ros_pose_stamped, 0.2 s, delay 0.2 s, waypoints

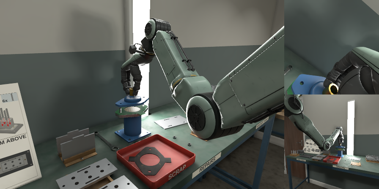R 756 102 196, 0 0 -100, 93 36 0, 15, tips 19 35 148, 30 69 150, 8 70 150, -13 52 67. Base. Camera 54 292 396, 91 -30 -28, -32 -95 0
pose: {position: {x: 0.7556, y: 0.1024, z: 0.1963}, orientation: {x: 0.564, y: 0.826, z: -0.001, w: 0.001}}
gripper: {position: 0.0151}
thumb: {thumb_x: 0.0192, thumb_y: 0.0354, thumb_z: 0.1482}
index: {index_x: 0.0305, index_y: 0.0690, index_z: 0.1504}
middle: {middle_x: 0.0075, middle_y: 0.0703, middle_z: 0.1495}
ring: {ring_x: -0.0134, ring_y: 0.0522, ring_z: 0.0669}
base: {forward: 0.0000, left: 0.0000, turn_left: 0.000}

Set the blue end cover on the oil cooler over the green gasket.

pose: {position: {x: 0.7551, y: 0.1034, z: 0.1933}, orientation: {x: 0.564, y: 0.826, z: 0.006, w: 0.011}}
gripper: {position: 0.0011}
thumb: {thumb_x: 0.0212, thumb_y: 0.0540, thumb_z: 0.1425}
index: {index_x: 0.0283, index_y: 0.0578, index_z: 0.1463}
middle: {middle_x: 0.0072, middle_y: 0.0614, middle_z: 0.1456}
ring: {ring_x: -0.0134, ring_y: 0.0523, ring_z: 0.0668}
